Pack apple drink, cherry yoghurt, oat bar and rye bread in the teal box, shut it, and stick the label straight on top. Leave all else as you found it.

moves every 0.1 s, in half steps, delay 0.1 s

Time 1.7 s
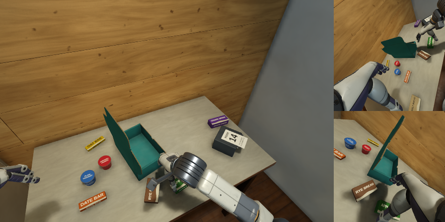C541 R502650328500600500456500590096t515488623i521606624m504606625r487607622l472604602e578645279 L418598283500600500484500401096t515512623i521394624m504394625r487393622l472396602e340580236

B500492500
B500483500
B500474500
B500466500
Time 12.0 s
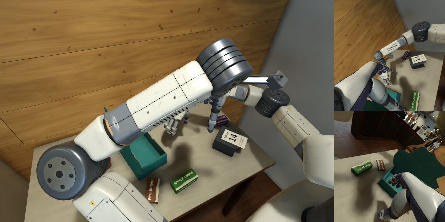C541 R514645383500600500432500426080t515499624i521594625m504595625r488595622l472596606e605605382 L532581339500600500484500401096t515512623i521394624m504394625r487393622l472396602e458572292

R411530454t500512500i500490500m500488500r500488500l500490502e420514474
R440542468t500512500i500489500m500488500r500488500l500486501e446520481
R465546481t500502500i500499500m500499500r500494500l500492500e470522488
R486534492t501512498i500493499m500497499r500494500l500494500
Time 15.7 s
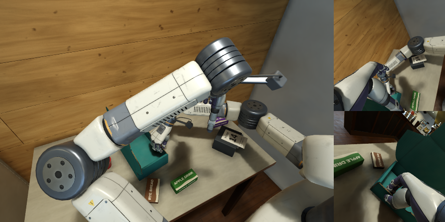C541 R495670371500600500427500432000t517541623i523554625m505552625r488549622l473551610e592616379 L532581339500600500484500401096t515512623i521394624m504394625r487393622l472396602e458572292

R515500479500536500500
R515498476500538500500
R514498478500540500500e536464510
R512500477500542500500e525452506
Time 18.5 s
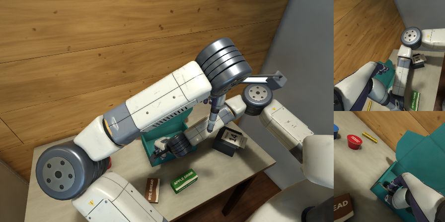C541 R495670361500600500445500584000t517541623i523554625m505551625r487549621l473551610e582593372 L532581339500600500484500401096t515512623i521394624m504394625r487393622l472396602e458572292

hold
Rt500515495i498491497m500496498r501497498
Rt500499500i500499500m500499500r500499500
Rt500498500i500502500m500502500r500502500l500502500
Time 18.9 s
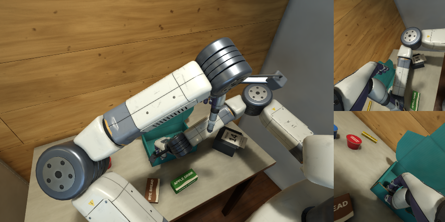C541 R495670361500600500446500584000t516540624i522554625m505552625r487549621l473551610e582593372 L532581339500600500484500401096t515512623i521394624m504394625r487393622l472396602e458572292

Rt500497500i501504500m500504500r500504500l500505500
Rt499491499i501512500m500515501r500516500l500515500
Rt499487500i499513500m500512500l500515500
Rt499491500i499508500m499510500r500510500l500510500
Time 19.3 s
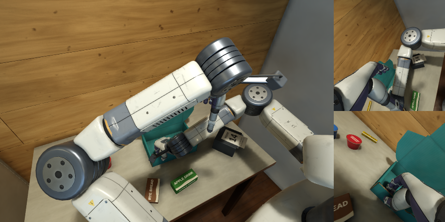C541 R495670361500600500446500584012t516534623i523561625m505560626r487558622l472560610e582593372 L532581339500600500484500401096t515512623i521394624m504394625r487393622l472396602e458572292

Rt499496501i498503500r500506500l500506500
Rr500504500
hold
hold
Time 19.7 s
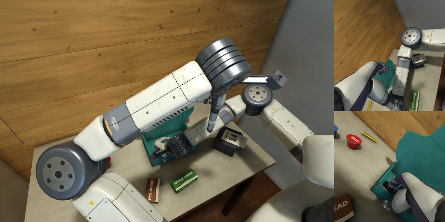C541 R495670361500600500446500584025t515527624i521567625m504567625r487567622l473568610e582593372 L532581339500600500484500401096t515512623i521394624m504394625r487393622l472396602e458572292

hold
R503470502501490498500
R508442505502480497500
R520422513503472495500
R533420518505468496500e561452512
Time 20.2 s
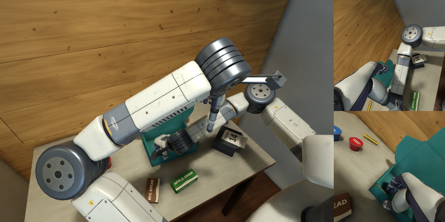C541 R497662362501600501438500579025t515527624i521567625m504567625r487568622l473569610e587588373 L532581339500600500484500401096t515512623i521394624m504394625r487393622l472396602e458572292

R541426525505464496500e574454513
R546438528506462494500
R548450530506462494500
R549456531507462497500
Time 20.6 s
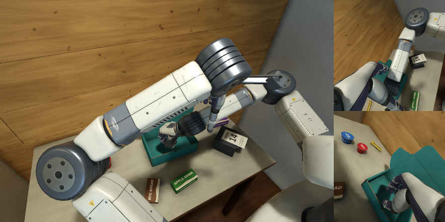C541 R504649367504600506422499563025t515527624i521567625m504567625r487568622l473569610e599582375 L532581339500600500484500401096t515512623i521394624m504394625r487393622l472396602e458572292

R552460530507462497500
R555464532507462497500
R558468531507464497500e583500507
R563472532507464497500e585504503
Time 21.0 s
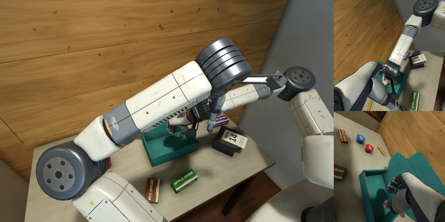C541 R515641373504599511408499540025t515527624i521567625m504567625r487568622l473569610e615580378 L532581339500600500484500401096t515512623i521394624m504394625r487393622l472396602e458572292

R568476528508462498500e589510501
R572480528508462498500e591518498
R583482530508462498500e596524494
R587484530507464500500e597528487
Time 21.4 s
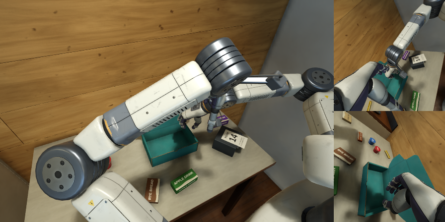C541 R528636379501598518401498515025t515527624i521567625m504567625r487568622l473569610e634582378 L532581339500600500484500401096t515512623i521394624m504394625r487393622l472396602e458572292

R577486524507472500500
R559490518506480499500
R531494510
R510498504501496498500
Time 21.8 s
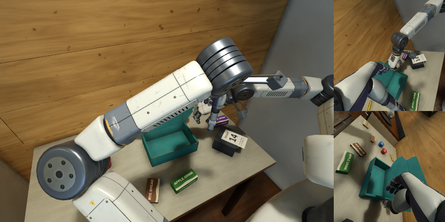C541 R545632385497597523400498493025t515527624i521567625m504567625r487568622l473569610e652588375 L533581339500600500484500401096t515512623i521394624m504394625r487393622l472396602e458572292

hold
hold
hold
hold
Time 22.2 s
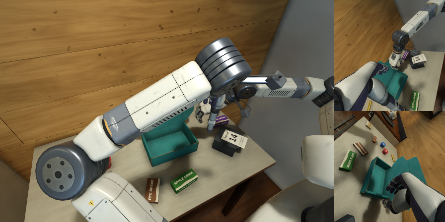C541 R545632385497597523400499492025t515527624i521567625m504567625r487568622l473569610e652588375 L532581339500600500484500401096t515512623i521394624m504394625r487393622l472396602e458572292

L494504501499502502500
L488512504496508502500
L478522505494514506500e485516493
L471530505491518506500e480522490
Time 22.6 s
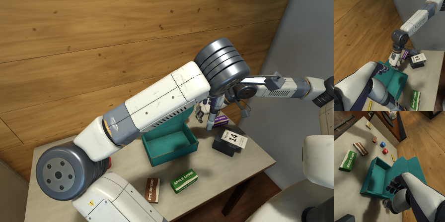C541 R545632385497597523400499492025t515527624i521567625m504567625r487568622l473569610e652588375 L531582339499600499482499402096t515512623i521394624m504394625r487393622l472396602e458573292

L464538506490522508500e477528488
L456548506488530509500e472538488
L449558506486534510500e470544484
L445566506486538508500e468550480
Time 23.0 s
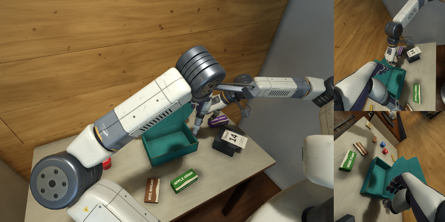C541 R545632385497597523400499492025t515527624i521567625m504567625r487568622l473569610e652588375 L524589340493599493466491406096t515512623i521394624m504394625r487393622l472396602e453579290

L441572504487544506500e466554474
L439576500485548505500e467556473
L439584495486550503500e470558469
L440588494489550498500e471558463
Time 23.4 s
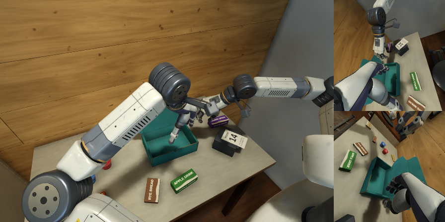C541 R545632385497597523400499492025t515527624i521567625m504567625r487568622l473569610e652588375 L510606340484598486437478425096t515512623i521394624m504394625r487393622l472396602e445593284

L443590490493552496500e471560459
L446590485494552494500e475554456
L451590481496550491500e479548454
L455588477500548488500e481550451
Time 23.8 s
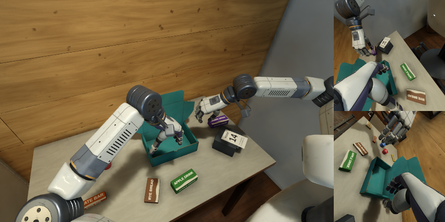C541 R545632385497597523400499492025t515527624i521567625m504567625r487568622l473569610e652588375 L500622339482597486416477450096t515512623i521394624m504394625r487393622l472396602e441602277

L459584475501546487500e484544450
L465582473504542486500e487540452
L469572474505536484500e491530454
L475566473505532484500e492528455
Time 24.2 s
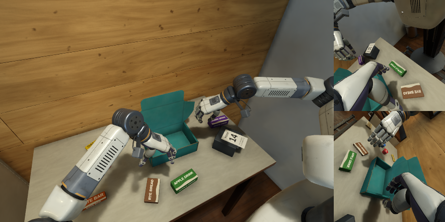C541 R545632385497597523400499492025t515527624i521567625m504567625r487568622l473569610e652588375 L492640334487599492403486479096t515512623i521394624m504394625r487393622l472396602e437611267

L480556476506528487500e494524461
L486550477506524490500e497520470
L488538481505518492500e499516476
L492526486504512493500e498506480
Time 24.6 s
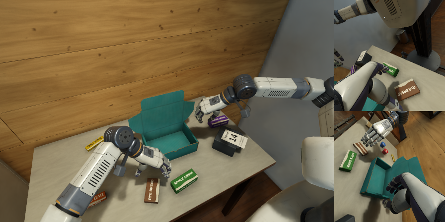C541 R545632385497597523400499492025t515527624i521567625m504567625r487568622l473569610e652588375 L488652329496600498400496499096t515512623i521394624m504394625r487393622l472396602e436616259

L495518490503508495500
L498508496
hold
L500500500
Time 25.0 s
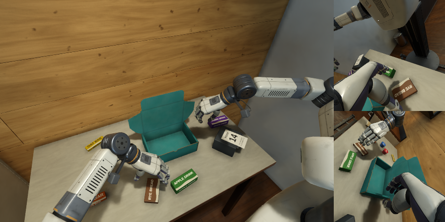C541 R545632385497597523400499492025t515527624i521567625m504567625r487568622l473569610e652588375 L486656327500600500400500506096t515512623i521394624m504394625r487393622l472396602e436617256

hold
hold
L500518500t500495501i500505501m500506500r500506500l500504502
L500534500t500489501i500512501m500512500r500512500l500509505
L500544500498500499500t500492501i500509501m500512500r500512500
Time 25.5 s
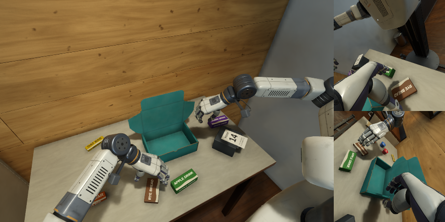C541 R545632385497597523400499492025t515527624i521567625m504567625r487568622l473569610e652588375 L487659327500600500400500506096t515509624i521398625m504397625r488396622l472398603e436618256

L500544500t500494500m500505500r500505500l501506503
L500544500r500503500
L500544500t500494501i500503500m500501500
L501548498t500498500i500503500m500502500
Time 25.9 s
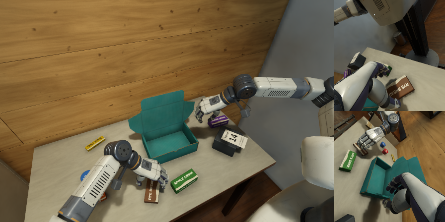C541 R545632385497597523400499492025t515527624i521567625m504567625r487568622l473569610e652588375 L486668327500600500400500506082t515501624i521404626m504405625r488405622l473405607e436621256

L500552500t500495500i500501500r500504500l500503501
L500554500i500504500m500504500r500505500l500504502
L500548500t500496500i500504500m500505500r500505500
L501530498m500505500l500502501
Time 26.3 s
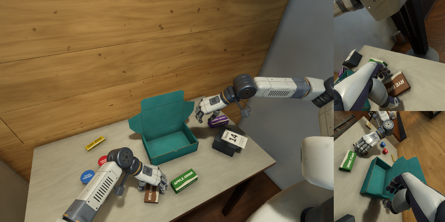C541 R545632385497597523400499492025t515527624i521567625m504567625r487568622l473569610e652588375 L486678326500600499400500506073t515496624i521409626m504408625r488410622l473408608e437624256

Li500499500m500501500
Lt500494500i500502500m500501500
L500500500t500499500i500501500r500504500l500504500
Lt500495500i500504500m500502500
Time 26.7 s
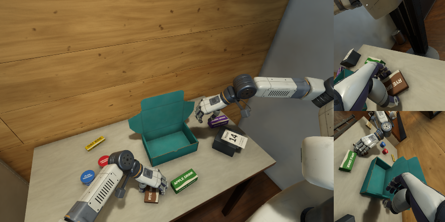C541 R545632385497597523400499492025t515527624i521567625m504567625r487568622l473569610e652588375 L487681326500600500400500506066t515492625i521411626m504411625r488412622l473410609e437626255

Lt500496500i500504500m500505500r500505500l500504500
Li500504500m500505500r500505500l500504500
Lt500496500i500504500m500505500r500505500l500505500
Lt500496500i500505500m500505500r500505500
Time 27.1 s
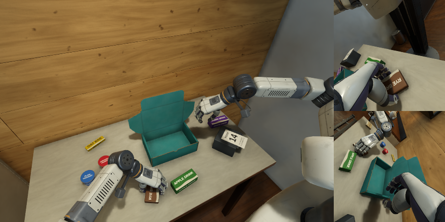C541 R545632385497597523400499492025t515527624i521567625m504567625r487568622l473569610e652588375 L487681326500600500400500506058t515489625i521415626m504416625r488418622l473417609e437626255

Lt500501500m500505500r500499500l500504500
Li500505500m500505500r500499500l500504500
Lt499498500i500501500m500500499r500501500l500501500
Lt500491500i500501500r500501500
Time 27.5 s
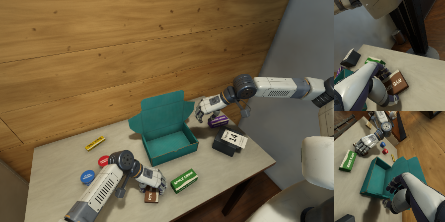C541 R545632385497597523400499492025t515527624i521567625m504567625r487568622l473569610e652588375 L487681326500600500400500506055t515490625i521420626m504420626r487418622l473422609e437626255

Lt500488499i500501500m500499500
Lt501490499m500502500r500501500
Li500505499m500504500l500501500
Lt500493499i500506499m500505499
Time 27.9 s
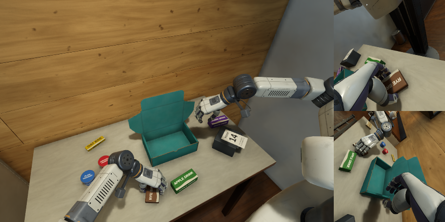C541 R545632385497597523400499492025t515527624i521567625m504567625r487568622l473569610e652588375 L487681326500600500400500506053t516486624i521418626m504418625r487419622l473421609e437626255

Lr500502500
Ll500501500
L501486503500498500500e499486502
L502460508
L506432520500494500500
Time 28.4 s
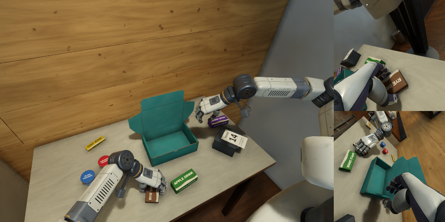C541 R545632385497597523400499492025t515527624i521567625m504567625r487568622l473569610e652588375 L487680326500600500400500505052t516487624i521420625m504420625r487420622l473423609e437625256

L512416533500490500500
L517414548500486500500
L521422560500482500500
L526438572500480500500
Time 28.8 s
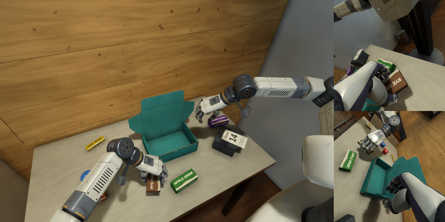C541 R545632385497597523400499492025t515527624i521567625m504567625r487568622l473569610e652588375 L489663334500600500400500497052t516487624i521420625m504420625r487420622l473423609e437620264

L529460582500480500500
L533478591500478500500e520486578
L533490598500478500500
L531496602502478501500
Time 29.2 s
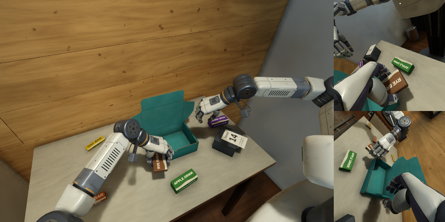C541 R545632385497597523400499492025t515527624i521567625m504567625r487568622l473569610e652588375 L495655352500600499402500482052t516487624i521420625m504420625r487420622l473423609e441617279

L530502599502478501500
L528504600502478501500
L526506598502480501500
L522508589503484499500e540492565
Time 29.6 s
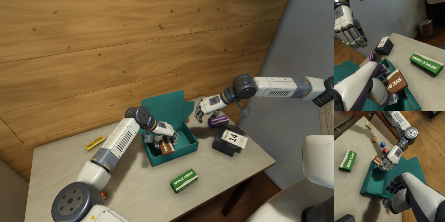C541 R545632385497597523400499492025t515527624i521567625m504567625r487568622l473569610e652588375 L501655370500600499405500469052t516487624i521420625m504420625r487420622l473423609e447617291

L520508571502490501500e535494550
L513506548502494501500e525498532
hold
L500500504
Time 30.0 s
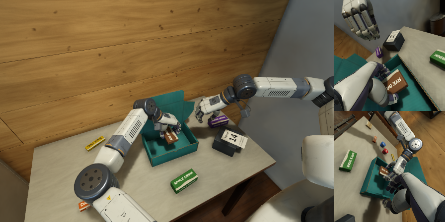C541 R545632385497597523400499492025t515527624i521567625m504567625r487568622l473569610e652588375 L505657385500600499408500461052t516487624i521420625m504420625r487420622l473423609e454617303

hold
hold
L500528500
L500558500
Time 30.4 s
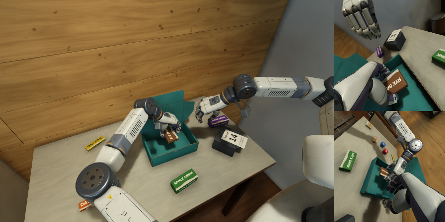C541 R545632385497597523400499492025t515527624i521567625m504567625r487568622l473569610e652588375 L505657386500600500408500461052t516487624i521420625m504420625r487420622l473423609e454617303

L498578499
L500578500
L500566500e501528494
L501550498t499492499i500504500m500502500r500502499e503520499
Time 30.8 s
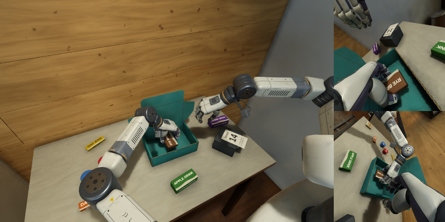C541 R545632385497597523400499492025t515527624i521567625m504567625r487568622l473569610e652588375 L505671386500600500408500461052t516487624i521420625m504420625r487420622l473423609e455624303

L500536500e503514499
L500528500t499494500i500503500r500501500
L500514500t500498500i500501500m500501500
Lt500501500i500499500m500499500r500499501l500499500
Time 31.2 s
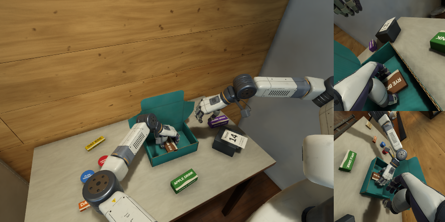C541 R545632385497597523400499492025t515527624i521567625m504567625r487568622l473569610e652588375 L505679386500600500408500461052t515487624i521420625m504420625r487420621l473423609e456627302

Lt501503500i500497500m500497500r500496500l500496500
Lt500505500i500495500m500495500r500494500l500495500
L500500500t500506500i500494500m500494500r500494500l500492500
Lt500504500i500496500m500496500r500496500
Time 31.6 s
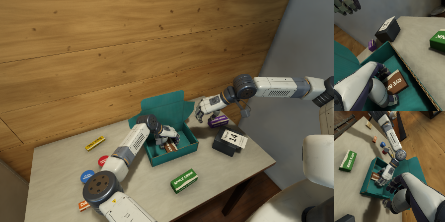C541 R545632385497597523400499492025t515527624i521567625m504567625r487568622l473569610e652588375 L505680385500600500408500461060t516491624i521416625m504416625r487415622l473419609e455628302

Lt500501500l501496500
hold
Ll500499500
Ll500498500
Ll499498500
hold
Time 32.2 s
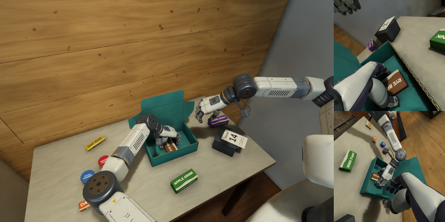C541 R545632385497597523400499492025t515527624i521567625m504567625r487568622l473569610e652588375 L505680385500600500408500461065t515493624i521413625m504413625r487413622l473411609e456628302

hold
L503468495
L506436490500502500500
L510416480501514498500
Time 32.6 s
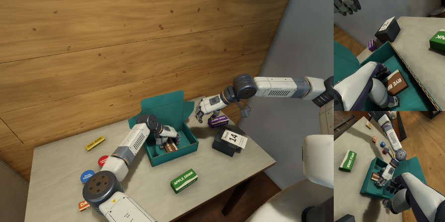C541 R545632385497597523400499492025t515527624i521567625m504567625r487568622l473569610e652588375 L505678385500600500408500461065t515493624i521413625m504413625r487413622l472411609e455627302

L514418473500528500500t500501500l500499500e496462502
L516428467500538500500e500464507
L516440467498540499500
L516452463498540499500
